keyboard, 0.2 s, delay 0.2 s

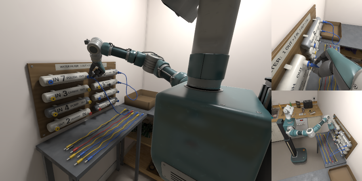R -281 137 799, -57 82 9, 52 27 81, 2, tips 17 35 124, 16 61 126, 7 45 62, -10 43 56, -22 41 51. Base. Camera 505, 1 27 96, 100 -5 0

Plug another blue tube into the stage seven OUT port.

> d1 s1 z6 thumb -1 -2 0 index -1 2 -1 middle 0 0 2 ring 0 -2 2 little -1 0 2
